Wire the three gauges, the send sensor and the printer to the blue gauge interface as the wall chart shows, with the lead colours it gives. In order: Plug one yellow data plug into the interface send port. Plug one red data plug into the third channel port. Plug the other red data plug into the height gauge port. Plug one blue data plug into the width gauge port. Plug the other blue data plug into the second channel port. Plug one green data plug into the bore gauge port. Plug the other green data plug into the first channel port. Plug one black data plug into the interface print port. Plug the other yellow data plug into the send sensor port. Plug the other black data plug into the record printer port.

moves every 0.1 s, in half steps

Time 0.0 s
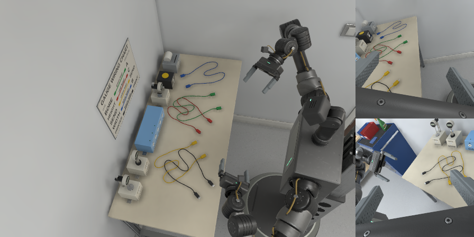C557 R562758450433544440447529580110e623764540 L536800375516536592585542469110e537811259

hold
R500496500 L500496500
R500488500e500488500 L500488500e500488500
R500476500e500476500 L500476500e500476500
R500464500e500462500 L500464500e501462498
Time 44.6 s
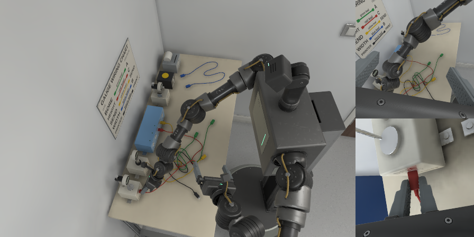C557 R421867371441575470520550584015e493789442 L507753357480536591591542503110e551763250

hold
R505500503
hold
hold
hold
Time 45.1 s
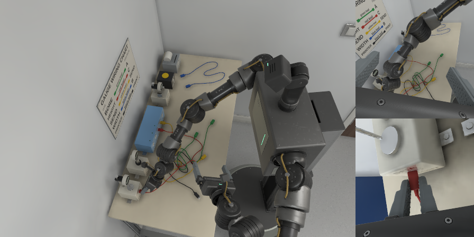C557 R421867371440574470520550584015e493789443 L506753357480536591591542503110e551763250

R502498501500500500500
hold
hold
hold
R502498501500500500515
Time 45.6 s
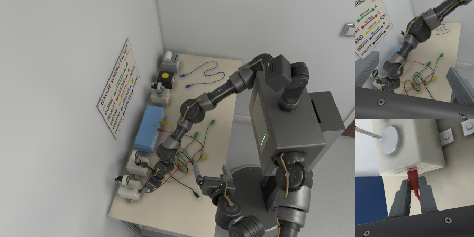C557 R421867371440574470520550584015e493789442 L507753357480536591591542503110e551763250

hold
hold
hold
hold
hold
R505496503
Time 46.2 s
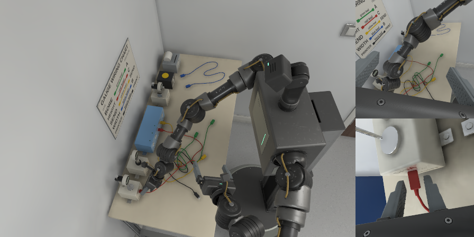C557 R422867371440574470520550584030e493789442 L507753358480536591591542503110e551763250

R518484509501500498500
R533466519
R549448535506498497500
R560442554512496495500
R562452580516494495500
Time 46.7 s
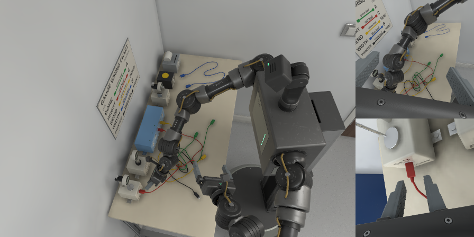C557 R430858377441576472520547586030e488785456 L507753358480536591591542503110e551763250

R560470601522494493500
R556482613522492493500
R554488616523492491500
R552490620520492492500e497476584
R551492619520490492500
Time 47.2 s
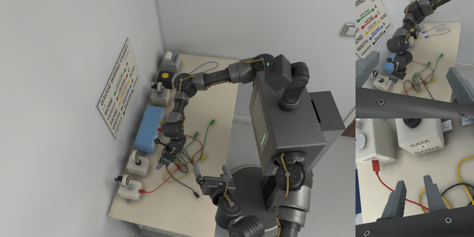C557 R444852403446582482516531594030e485780477 L507753358480536591591542503110e551763250

R550494621518490491500
R547494622518490491500
R544496623517490493500
R541498623514490494500
R539498624514490494500
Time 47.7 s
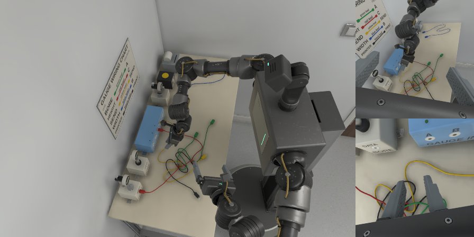C557 R455851432452587489509517598030e489775500 L507753358480536591591542503110e551763250

R537498623513490493500
R537500623513488493500e547478604
R534500624512488495500e558478609
R533500623509488496500e569478609
R532502620508488497500
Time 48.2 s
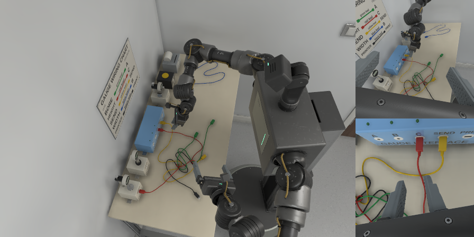C557 R463850462456590493500507600030e501771526 L507753358480536591591542503110e551763250

R531502622506488497500
R531502622506488497500
R532502620505488498500
R532502620504488500500
R530502620504488500500
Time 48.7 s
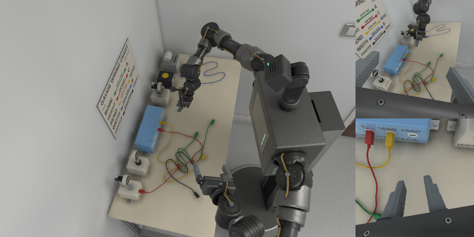C557 R471851492458591494489502599030e526767549 L507753358480536591591542503110e551763250

R530504620504486500500
R530506620502486501500
R532506620502486501500
R530506620501488503500
R531508618501486503500
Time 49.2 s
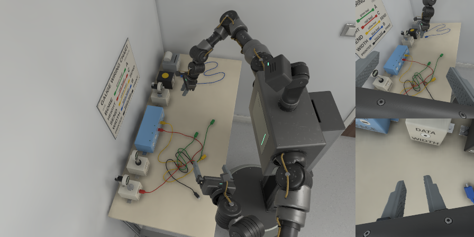C557 R478852521459591491478500598030e551761561 L507753358480536591591542503110e551763250

R530510620500486504500
R530516615498486504500
R530530611498486504500
R523538593498488504500
R513540557498492504500
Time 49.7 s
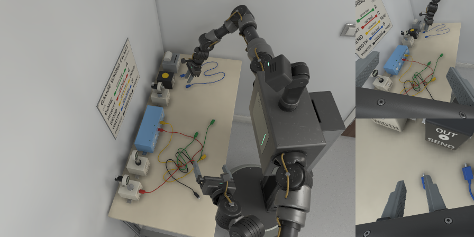C557 R485858549458589485467500594030e564757564 L507753358480536591590542503110e551763250

R506532523
R503520504
hold
hold
hold
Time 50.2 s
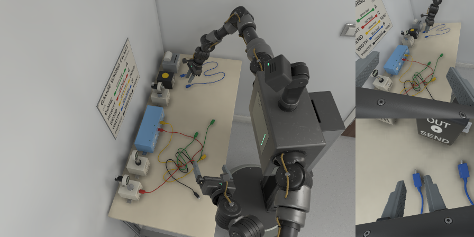C557 R486862551457589484466500594030e563758564 L507753358480536591591542503110e551763250

R497520501
R496542500502500501500
R496556498
R498556499
R500548500e472522492
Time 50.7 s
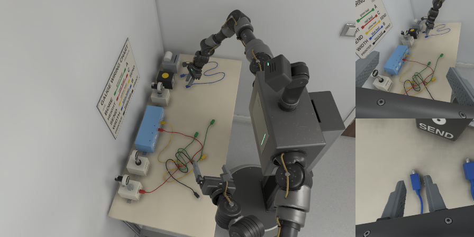C557 R485872551457589485466499594030e558763563 L507753358480536591591542503110e551763250

R500538500
R498524499
R502516501
hold
hold
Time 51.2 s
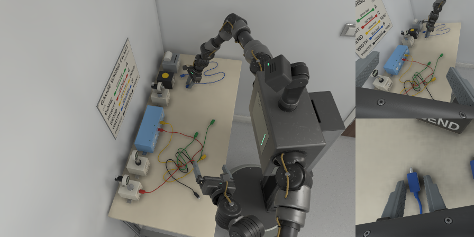C557 R485878552457589485466499594030e555766561 L507753358480536591591542503110e551764250

hold
R501500498500500500470
hold
hold
hold
hold
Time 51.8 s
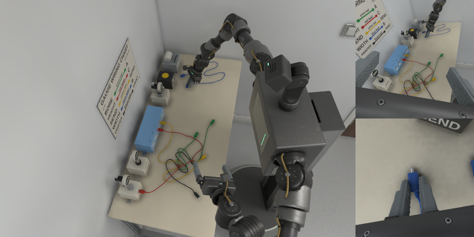C557 R485878551457589485466499594015e555766561 L507753358480536591591542503110e551764250

hold
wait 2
R500476500
R500452500
R497424496500508500500
R496412487498518499500
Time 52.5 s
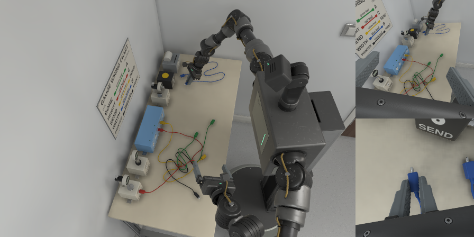C557 R485868551456589486469499595015e559762563 L507753358480536591591542503110e551764250

R489412460499528497500
R481426433500534496500
R470452414501536498500
R462474408501536498500
R455502409500534500500
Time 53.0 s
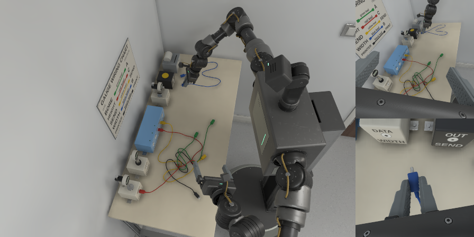C557 R480854536455589498494500600015e558759563 L507753358480536591590542503110e551764250

R448524414500536500500e399538469
R441548426501538503500e387548457
R438558442501536503500
R451554468501526503500
R469536490
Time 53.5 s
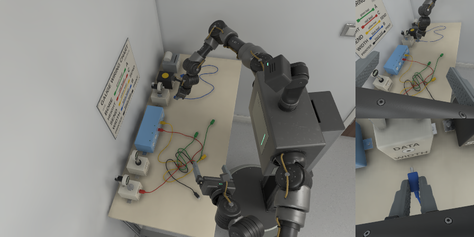C557 R466866520455589511524500597015e535770554 L506753357480536591591542503110e551763250

R486518502
R498506504500500500500
hold
R500500500
hold
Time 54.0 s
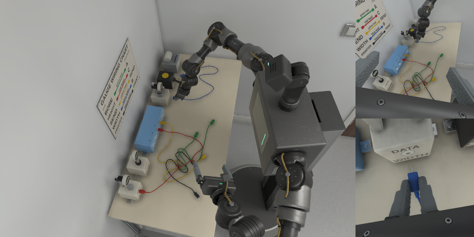C557 R465867520455589511524500597015e533771552 L507753358480536591590542503110e551763250

R497500501
R495498502
R489498503
R487500502
R487500504
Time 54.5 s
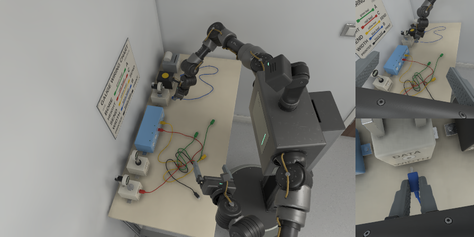C557 R463867520455589511524500597015e532771552 L507753358480536591590542503110e551763250

R488500505
R488500505500502500500
R489500503
R487498502
R487498502
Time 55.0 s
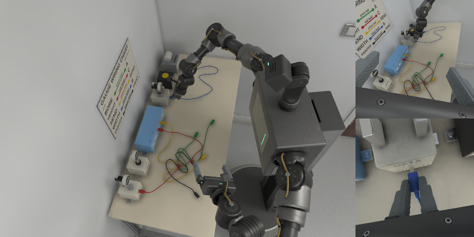C557 R460867522456589512525500597015e531772551 L507753358480536591590542503110e551763250

R487500502
R487500502
R486500506
R483500507
R480500508
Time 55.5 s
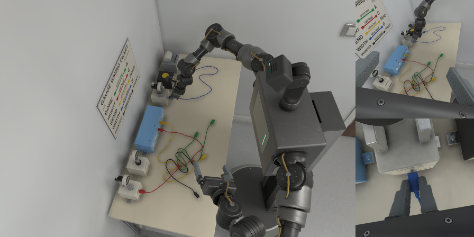C557 R459867522457589511524500597015e529772550 L507753357480536591590543503110e551763250

R477500509
R475500509
R472500510
R474500511
R496502503500500500500
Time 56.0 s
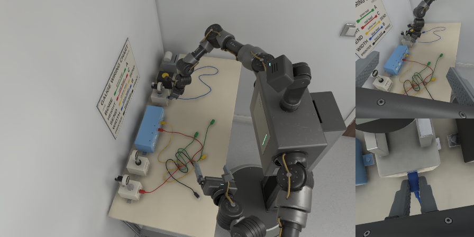C557 R457867522458590511524500597015e528772549 L508753357480536591590543503110e551763250

R496502503501500503500
hold
hold
hold
hold
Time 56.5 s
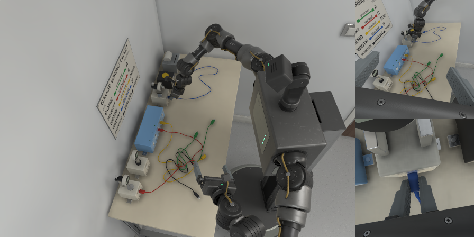C557 R457867522457590511524500597015e528772550 L507753357480536591590543503110e551763250

R499500502501502503500
R502500501
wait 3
R504500502
R504500502500500500515
hold
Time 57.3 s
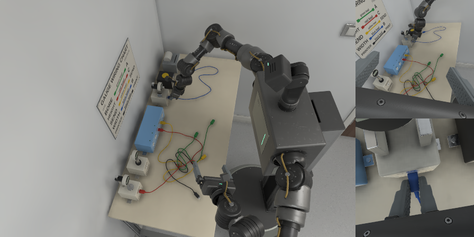C557 R457867522456589511524500597015e529772550 L507753358480536591591542503110e551763250

hold
hold
hold
R499500497
R504490497
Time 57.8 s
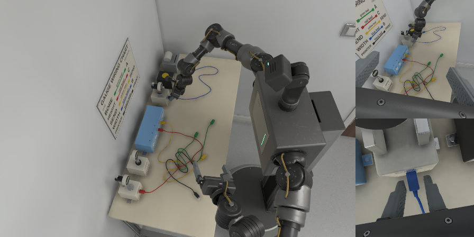C557 R458867522456589511524500597030e529772550 L507753358480536591591542503110e551763250

R513470496
R529448497500496500500
R542430497500492500500
R558432515499486497500
R574448539499480497500
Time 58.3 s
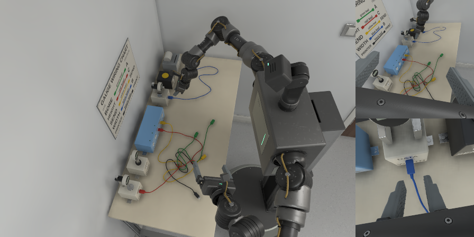C557 R467854523456589508518499598030e537765556 L507753357480536591591542503110e551763250

R581472565499476497500
R577486581499474497500
R564494594499474497500
R547496604498474499500
R531500609500476500500
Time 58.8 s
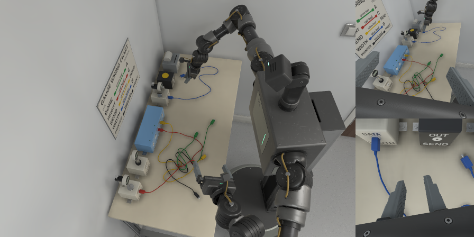C557 R482851542457590500499500600030e562757564 L507753358480536591590542503110e551763250

R512504610500476500500
R493510612500476500500
R477516605499476502500
R467526593499476502500
R467538580499478502500
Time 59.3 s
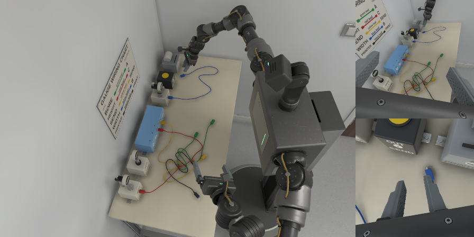C557 R480855570457590489476500597030e562757564 L507753358480536591590542503110e551763250

R476544555500482500500
R487542529502490501500
R495532509502496501500
hold
hold
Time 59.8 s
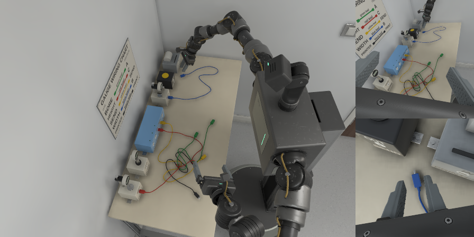C557 R477862575458590486470500595030e554763562 L507753358480536591590542503110e551763250

hold
hold
R498522499500496500500
R498542499500492500500e473520491
R499556497500492500500e468528488
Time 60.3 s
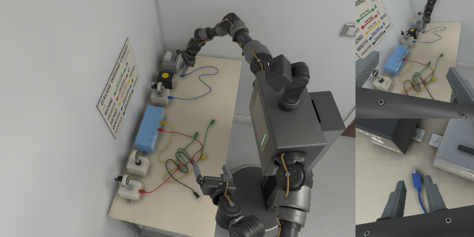C557 R477868575458590485467500594030e551765561 L507753358480536591590542503110e551763250

R498554499
R502550501
R500540500
R502526501
R501514498
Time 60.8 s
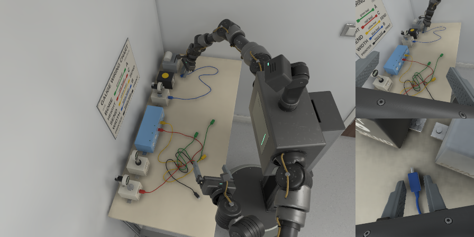C557 R477877575458590485466500594030e546772558 L507753358480536591591542503110e551763250

R500504500
hold
hold
R500500500500500500470
hold
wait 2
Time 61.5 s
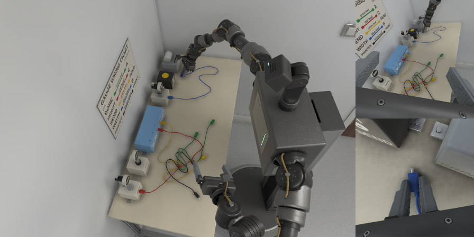C557 R477878575458590485466500594015e546772558 L507753358480536591591542503110e551763250

hold
hold
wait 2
R501478498
R501454498
R501428494500502500500
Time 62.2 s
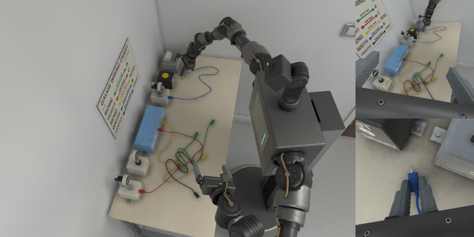C557 R477872575458590485466500594015e548769559 L507753358480536591591542503110e551763250

R502416483500506500500
R504422453501510498500
R508440421499512497500
R509456396499512497500
R510466390498512499500
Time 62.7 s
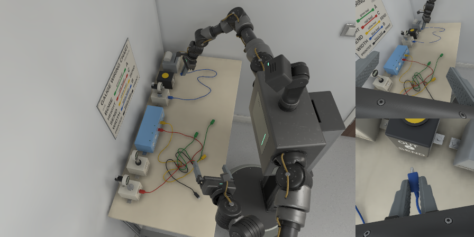C557 R478857559458590489475500597015e559759563 L507753358480536591591542503110e551764250

R508472387498514499500
R504476385498514499500
R498480384501514498500
R492484385501512498500
R488490385500512500500
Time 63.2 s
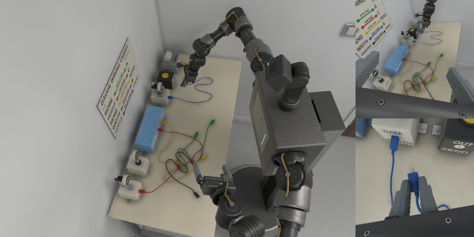C557 R479852534457590494485500599015e557759563 L507753358480536591590542503110e551763250

R484492383498514499500e431518482
R479496385500514500500e411520471
R475496388501514498500
R474500389501514498500
R471502392500514500500
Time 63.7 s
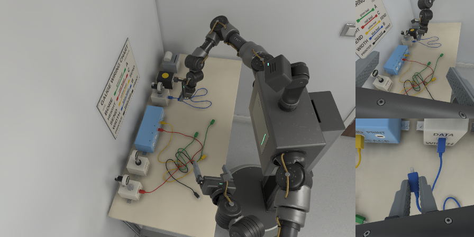C557 R473851503457590499498500600015e536764555 L507753358480536591591542503110e551764250

R470506394500512500500
R470508394500512500500
R465510394500514500500
R462514392502516501500
R459518393502514501500e397518383
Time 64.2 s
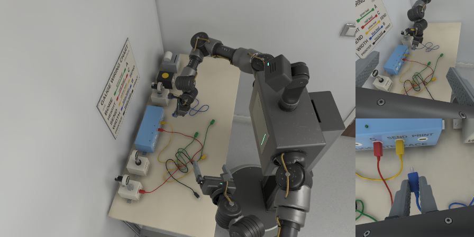C557 R465854477457590504509500600015e509771535 L507753358480537591591542503110e551764250

R458522395502514501500e405506376
R456526398500514500500e418500376
R453530401499514502500e435510378
R448540410499514502500
R446546427501514503500
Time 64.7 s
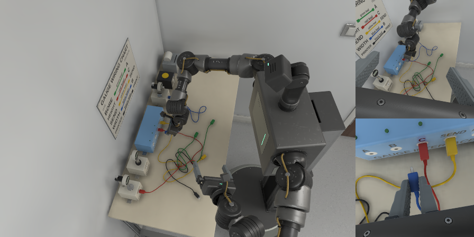C557 R453861453457590509521500598015e490774505 L507753357480536591590542503110e551763250

R456544459
R469532486
R487518502
hold
hold
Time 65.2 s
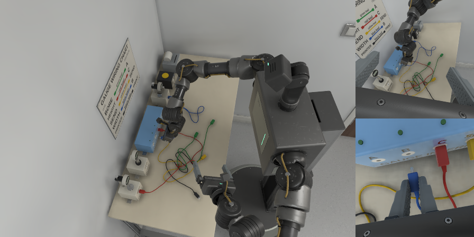C557 R448867450457590511524500597015e489779497 L507753358480536591590542503110e551763250

hold
R498500499
hold
hold
hold
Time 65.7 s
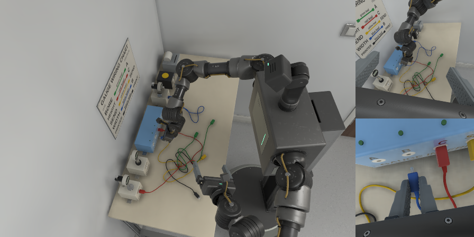C557 R448867449457590511524500597015e489779497 L507753358480536591591542503110e551763250

hold
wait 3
R497500501
R494500503
R489500503
R487498502
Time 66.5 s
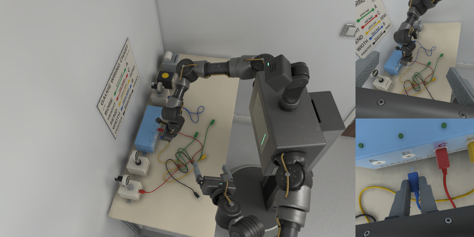C557 R446867450457590511523500597015e489779497 L507753358480536591591542503110e551763250

R487498502
R487498502
R488500505
R489500503
R489500503
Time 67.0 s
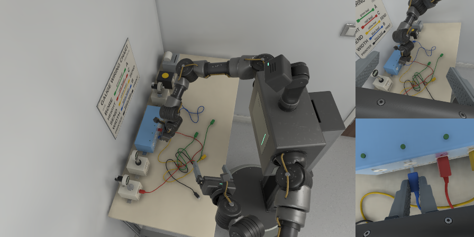C557 R443867451457590511524500597015e489778497 L507753358480536591591542503110e551763250

R487500502
R487500504
R486502506
R484502505
R481502506
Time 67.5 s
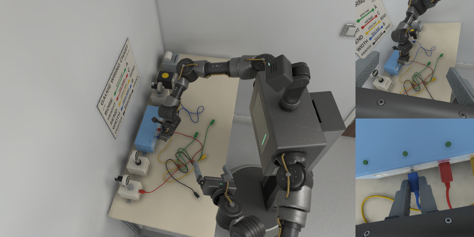C557 R441867451457590510523500597015e489778497 L507753357480536591590543503110e551763250

R478502507499502502500
R476502508
R473502508
R475502509
R497502501500500500500
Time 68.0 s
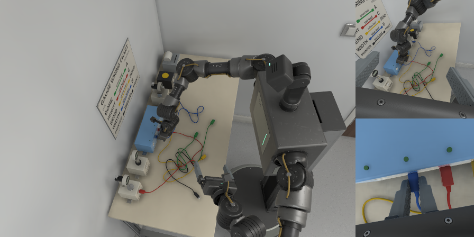C557 R440867451459591510523500597015e488778497 L508753357480536591590543503110e551763250

R496502503501502503500
hold
hold
hold
hold
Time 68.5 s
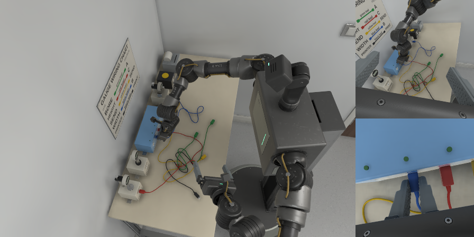C557 R440867451458590510524500597015e488778497 L507753357480536591590543503110e551763250

R499502502501500503500
R504502502
hold
hold
hold
R504500502501500498515
